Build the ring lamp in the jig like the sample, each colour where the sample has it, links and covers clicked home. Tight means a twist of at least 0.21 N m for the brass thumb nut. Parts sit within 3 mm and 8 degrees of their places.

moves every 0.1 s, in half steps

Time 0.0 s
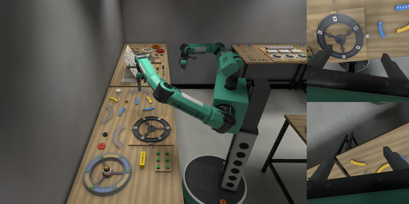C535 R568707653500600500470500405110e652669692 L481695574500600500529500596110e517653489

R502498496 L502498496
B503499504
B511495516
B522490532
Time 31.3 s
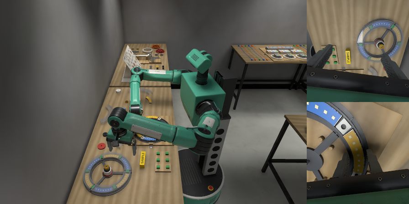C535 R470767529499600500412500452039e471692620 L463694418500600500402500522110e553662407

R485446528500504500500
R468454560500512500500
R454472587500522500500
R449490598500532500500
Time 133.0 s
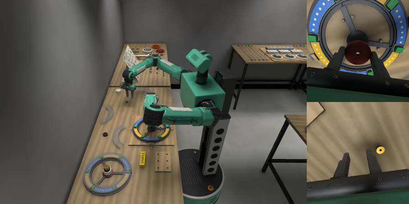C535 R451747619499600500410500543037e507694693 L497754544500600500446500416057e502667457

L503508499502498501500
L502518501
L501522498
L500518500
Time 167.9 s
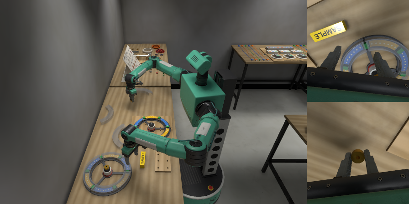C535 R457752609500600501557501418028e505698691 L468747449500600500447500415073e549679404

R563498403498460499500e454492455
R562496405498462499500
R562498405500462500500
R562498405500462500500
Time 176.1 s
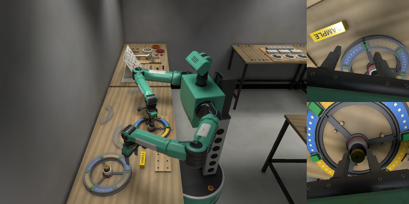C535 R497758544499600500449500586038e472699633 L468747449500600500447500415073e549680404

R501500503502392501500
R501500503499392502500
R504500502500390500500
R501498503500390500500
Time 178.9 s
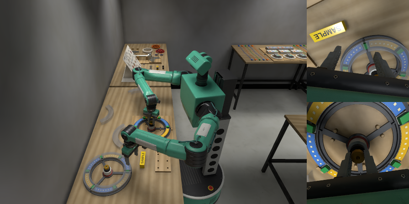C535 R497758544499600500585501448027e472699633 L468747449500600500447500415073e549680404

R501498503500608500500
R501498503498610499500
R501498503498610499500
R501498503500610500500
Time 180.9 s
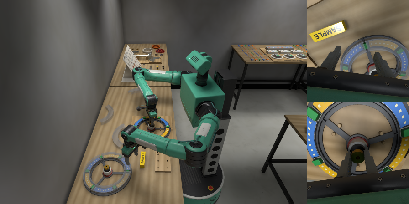C535 R497758544499600500476500597027e472699633 L468747449500600500447500415073e549679404

R502498501499610502500
R504498502499610502500e499494502
R504498502499610502500
R504498502500608500500
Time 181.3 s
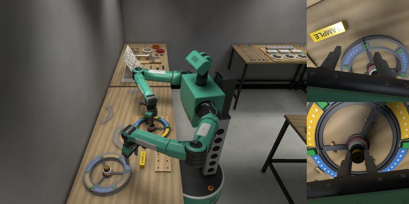C535 R497758544499600500552500585027e472698633 L468747449500600500447500415073e549680404

R504498502500602500500
R502498501499566502500
hold
R501498503500506500500
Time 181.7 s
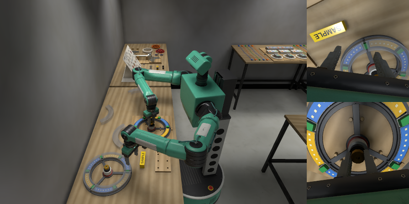C535 R497758544499600500580500559027e472699633 L468747449500600500447500415073e549680404

hold
hold
R502498501499496502511
R502498501499488502500
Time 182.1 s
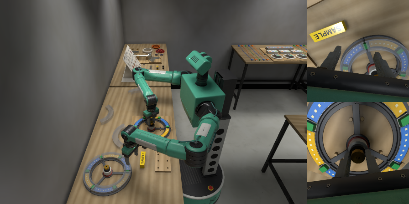C535 R497758544499600500580501560038e472699633 L468747449500600500447500415073e549680404

R503498503500454500500
R503498503500420500500
R501498503500398500500
R501500503500392500500e501500498
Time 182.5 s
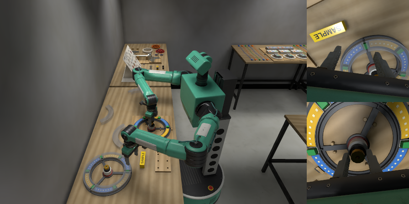C535 R497758544499600500534501594038e472699633 L468747449500600500447500415073e549680404

R501500503500390500500
R501498503500390500500
R502498501500390500500
R502498501500390500500
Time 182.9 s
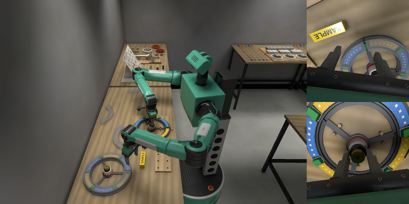C535 R497758544499600500458500591038e472699633 L468747449500600500447500415073e549679404

R501500503500390500500e501498498
R501498503500390500500
R501498503499390502500
R504498502499392502500
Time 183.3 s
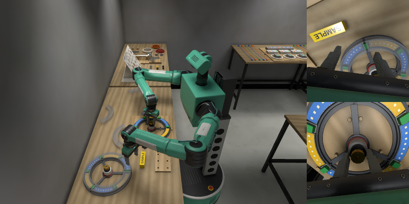C535 R497758544499600500406499534038e472699633 L468747449500600500447500415073e549679404

R503498503500390500500
R501498503502390501500
R501500503500390500500e501496503
R502500501500390500500 Le494500504
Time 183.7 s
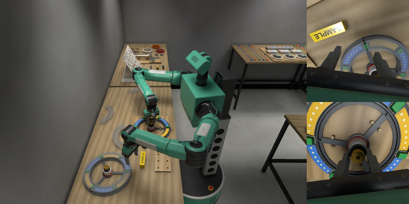C535 R497758544499600500409499458038e472699633 L468748449500600500447500415073e549680404

R502498501500392500500
R502496501500390500500
R503500503500390500500
R501498503500390500500
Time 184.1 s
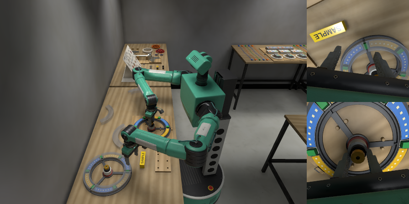C535 R497758544499600499465499406038e472698633 L468747449500600500447500415073e549679404

R501498503500390500500
R501500503500390500500
R502498501500390500500
R502498501502390501500e499494497
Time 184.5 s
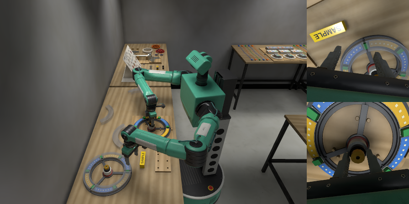C535 R497758544500600499542500409038e472699634 L468747449500600500447500415073e549679404

R501498503501390503500
R501500503500390500500
R503498503500390500500
R503498503500398500500
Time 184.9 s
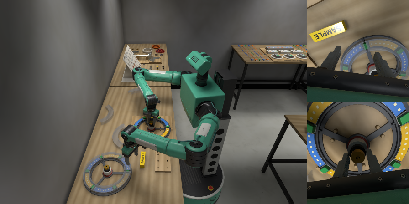C535 R497758544499600500594501465038e472699633 L468747449500600500447500415073e549679404

R502498501500434500500
R502500501500474500500
hold
hold
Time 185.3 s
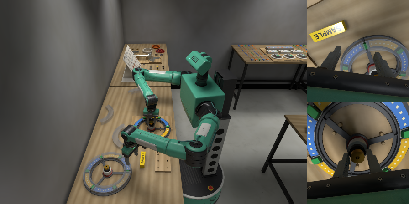C535 R497758544499600500599501485038e472699633 L468747449500600500447500415073e549679404

R500498504500502500462
R500498504500510500500
R500498504500544500500
R503498503500582500500e501492498
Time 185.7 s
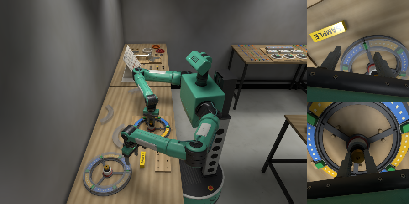C535 R497758544499600500594500465027e472700634 L468747449500600500447500415073e549679404

R503498503500604500500
R501498503500608500500
R501498503500610500500
R501498503499610502500
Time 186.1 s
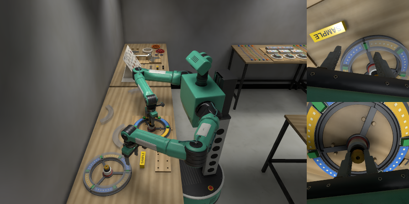C535 R497758544499600500543500410027e472699633 L468747449500600500447500415073e549679404

R501498503499610502500
R500498504500610500500
R500498504498610499500
R500498504497610501500e501500503
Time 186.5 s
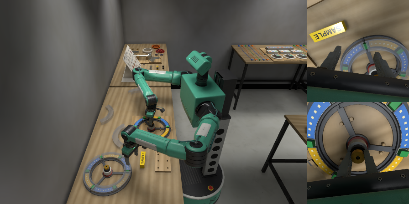C535 R497758544499600500466500406027e472699633 L468747449500600500447500415073e549679404

R500498504499610502500
R500498504499606502500
R502498505499582502500
R502498505499554502500e500494504
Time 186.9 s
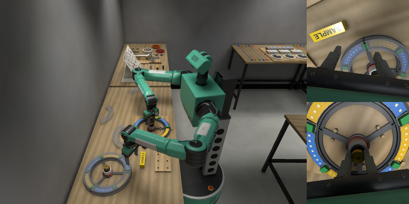C535 R497758544499600500416499446027e472700633 L468747449500600500447500415073e549679404

R502498505499540502500
R502498505499536502500
R502498505499536502500
R502498505499540502500
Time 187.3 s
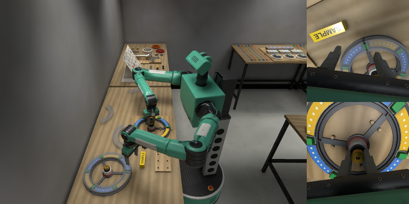C535 R497758544499600500404499470027e472699633 L468747449500600500447500415073e549679404

R502498505499564502500
R502498505499592502500
R502498505499606502500
R502498505500610500500e501496498
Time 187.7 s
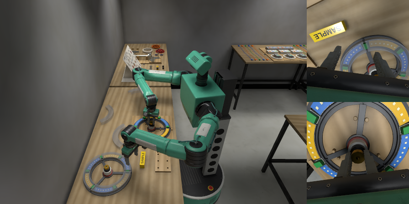C535 R497758544499600500406499534027e472699633 L468747449500600500447500415073e549679404

R502498505500610500500
R503498503500610500500
R503498503500610500500
R503498503499610502500
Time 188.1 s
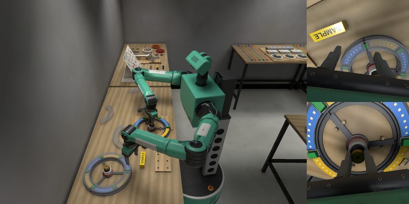C535 R497758544499600500458500591027e472699633 L468747449500600500447500415073e549679404

R503498503499610502500
R503498503500610500500
R503498503498610499500
R503498503498610499500e501496503
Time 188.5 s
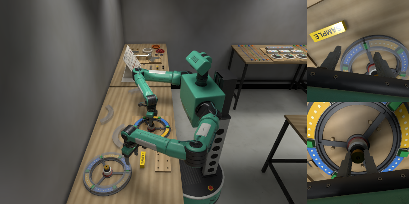C535 R497758544499600500534500594027e472700633 L468747449500600500447500415073e549679404

R503498503498610499500
R503498503500602500500
R503498503500566500500
R503498503499528502500
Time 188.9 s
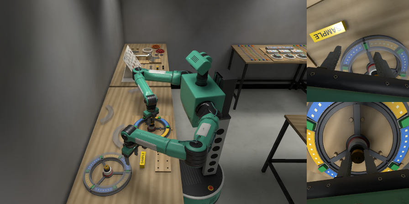C535 R497758544499600500580500560027e472699633 L468747449500600500447500415073e549679404

hold
hold
R503498503500496500511
R503498503500488500500
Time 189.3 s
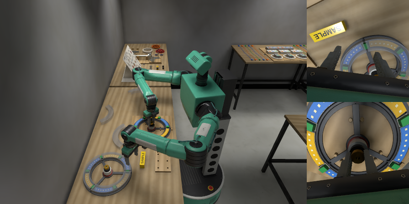C535 R497758544500600500580500560036e472699633 L468747449500600500447500415073e549679404

R503498503499454502500
R501498503499418502500
R502500501500396500500
R502500501500392500500
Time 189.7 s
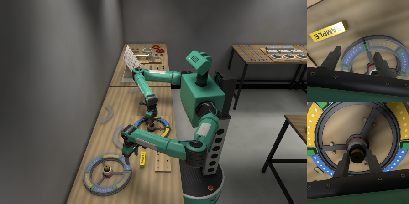C535 R497758544499600500534500594038e472699633 L468747449500600500447500415073e549679404

R502498501500392500500e500496500
R501498503500390500500
R501498503500390500500
R501498503500390500500
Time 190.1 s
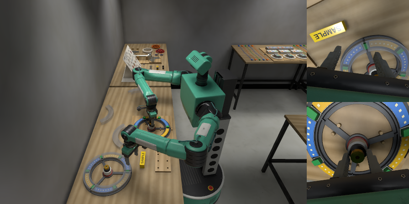C535 R497758544499600500458500591038e472699633 L468747449500600500447500415073e549679404

R501498503500390500500
R501498503500390500500e501496498
R502500501499390502500
R502498501499390502500
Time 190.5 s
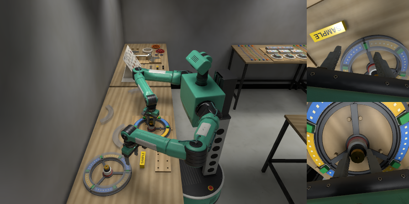C535 R497758544499600500406499534038e472699633 L468747449500600500447500415073e549679404

R503500503500390500500
R501498503500390500500
R501498503500392500500
R502498501500390500500e500496500
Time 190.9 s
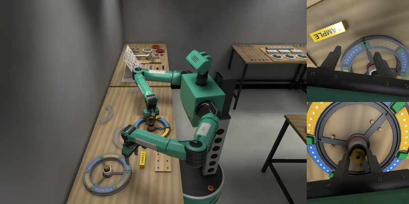C535 R497758544499600499409499458038e472699634 L468747449500600500447500415073e549679404

R502498501502392501500
R502498501502390501500
R501500503500390500500
R501500503500390500500
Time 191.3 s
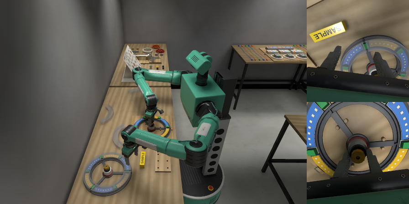C535 R497758544499600500466499406038e472699633 L468747449500600500447500415073e549679404

R501498503500390500500
R504498502500390500500e500498500
R501498503500390500500
R501498503500390500500
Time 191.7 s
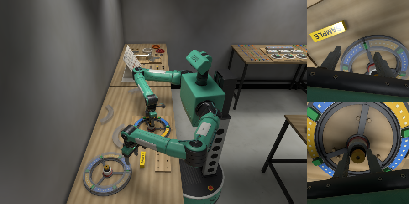C535 R497758544499600499542500409038e472699634 L468747449500600500447500415073e549679404

R501498503500390500500
R502498501500390500500
R502498501500390500500
R503500503502398501500e500496496
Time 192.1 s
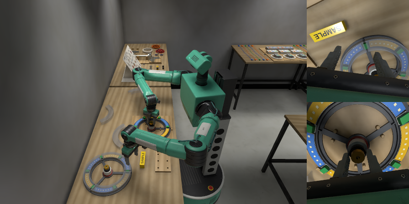C535 R497758544500600499594500465038e472700634 L468747449500600500447500415073e549679404

R503500503501434503500 Le495506502
R501498503499474502500
hold
hold
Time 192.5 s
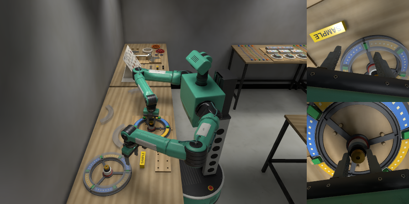C535 R497758544499600500599501485038e472699634 L468747449500600500447500415073e549679404

R502500501500502500462
R502500501500510500500
R502500501500544500500
R502500501500582500500e499496502
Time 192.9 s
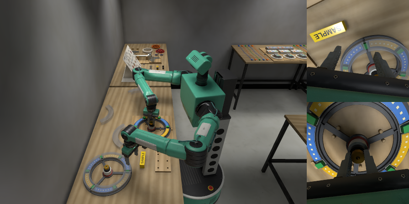C535 R497758544499600500594501465027e472699633 L468747449500600500447500415073e549679404

R502500501498604499500
R501500503498610499500
R501500503498608499500
R501500503498610499500
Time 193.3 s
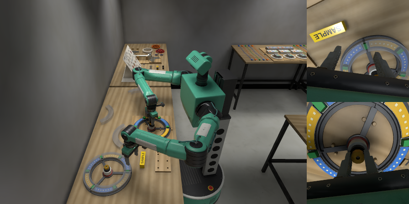C535 R497758544499600500543500410027e472699633 L468747449500600500447500415073e549680404

R499500502497610501500
R499500502497610501500e500496504
R499500502497610501500
R499500502497612501500
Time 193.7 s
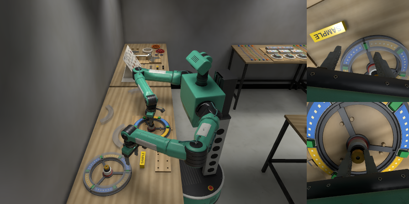C535 R497758544499600500466500406027e472698633 L468747449500600500447500415073e549680404

R501500503497612501500
R500500504497610501500
R500500504497610501500
R500500504499610502500
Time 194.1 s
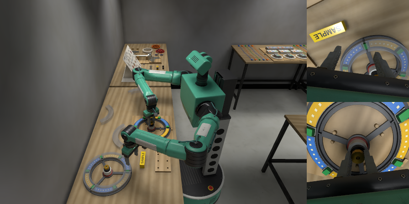C535 R497758544499600500409499458027e472699633 L468747449500600500447500415073e549680404

R500500504499610502500e501494498
R500500504499610502500
R500500504499610502500
R502500505499610502500
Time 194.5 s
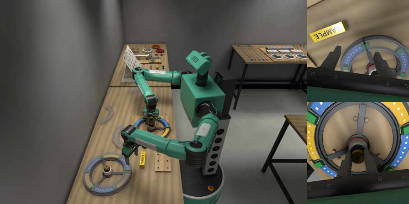C535 R497758544499600500406500534027e472699633 L468747449500600500447500415073e549680404

R502500505499610502500
R502500505499610502500
R502500505500610500500
R503500503500608500500
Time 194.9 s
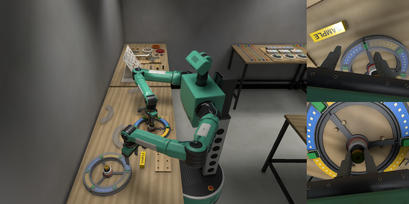C535 R497758544499600500457500591027e472700633 L468747449500600500447500415073e549680404

R503500503500610500500e499498502
R503500503500610500500
R503500503500610500500
R503500503500610500500
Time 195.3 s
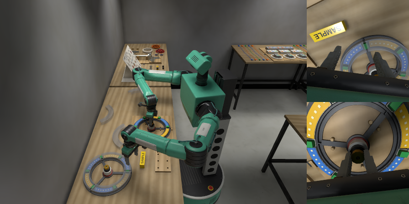C535 R497759544499600500534500594027e472699633 L468747449500600500447500415073e549679404

R503500503500610500500
R503500503500604500500e500500500
R503500503500566500500
R504500502500526500500
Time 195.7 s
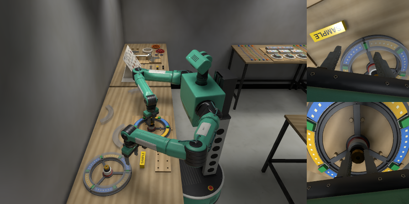C535 R497759544499600500580500560027e472699633 L468747449499600500447500415073e549679404

hold
hold
R501498503500500500500
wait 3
R502498501500496500511
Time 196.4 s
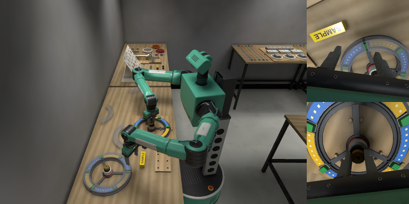C535 R497759544499600500581500559027e472699633 L468747449500600500447500415073e549679404

R502498501500488500500
R504498502500454500500
R503500503500418500500
R501500503500398500500
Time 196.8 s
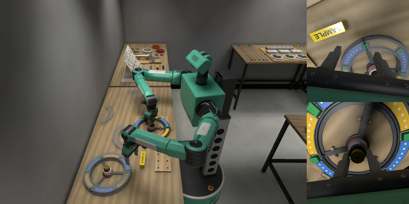C535 R497759544499600500551500586038e472700633 L468747449500600500447500415073e549679404

R501498503500394500500
R501498503500392500500e501496498
R502498501500390500500
R502498501500390500500
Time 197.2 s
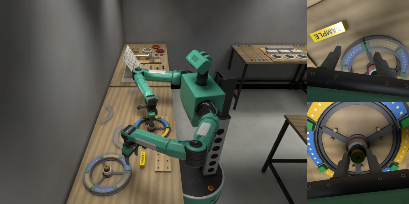C535 R497759544499600500476499597038e472699633 L468747449500600500447500415073e549679404

R501498503500390500500
R501500503500390500500e500496500
R501500503500390500500
R502498501500390500500
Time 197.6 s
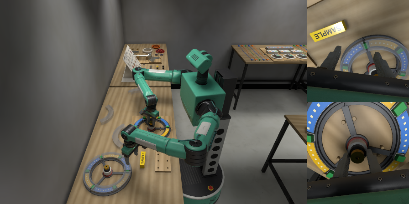C535 R497759544499600500415499552038e472698633 L468747449500600500447500415073e548678404

R503500503500390500500
R501498503500390500500
R501498503500390500500
R502498501500392500500
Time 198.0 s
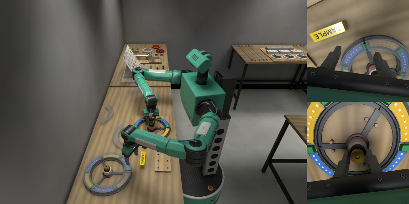C535 R497759544499600500403499476038e472699633 L468747449500600500447500415073e548678403

R504498502500390500500
R504498502500390500500
R501498503500390500500
R501500503500390500500e501492503
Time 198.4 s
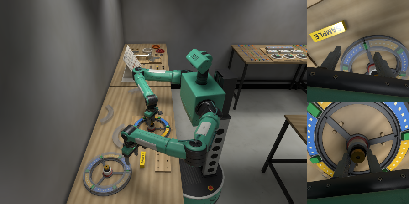C535 R497758544499600500448499415038e472699633 L468747449500600500447500415073e548678403

R501500503500398500500
R501498503500434500500
R501496503500474500500
hold
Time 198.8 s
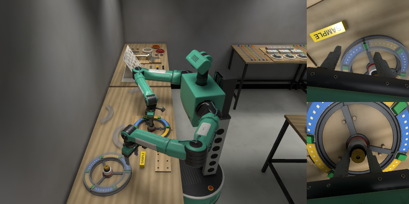C535 R497758544499600499485499401038e472698634 L468747449500600500447500415073e549679404

hold
R502500501500504500462
R503500499500512500500
R504500502500544500500
